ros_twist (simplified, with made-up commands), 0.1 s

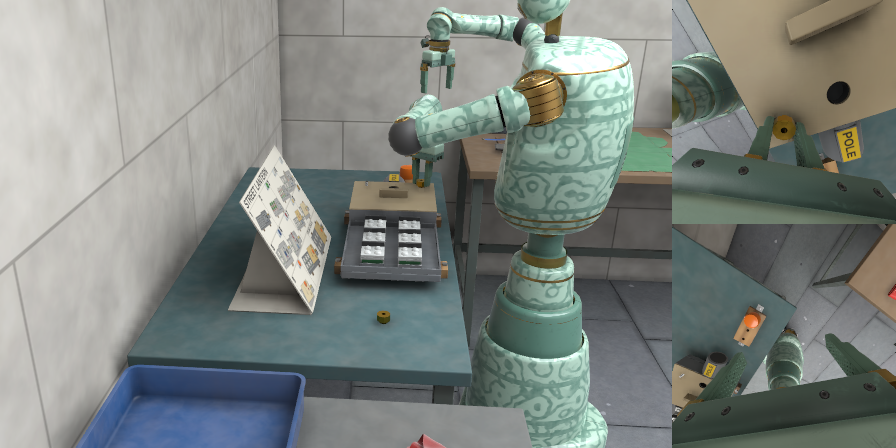R 420 -398 309, 1 0 -100, -50 -87 -1, 110. L 367 -10 114, 1 0 -100, 94 -33 1, 29. Base. Camera -67 1894 792, 32 -86 -39, -94 -35 0

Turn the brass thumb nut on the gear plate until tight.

right_twist: {linear: {x: 0.000, y: 0.000, z: 0.000}, angular: {x: 0.00, y: 0.00, z: 0.00}}
right_gripper: {position: 0.110}
left_twist: {linear: {x: 0.000, y: 0.000, z: 0.000}, angular: {x: 0.00, y: 0.00, z: 0.00}}
left_gripper: {position: 0.040}
cmd_vel: {linear: {x: 0.000, y: 0.000}, angular: {z: 0.00}}
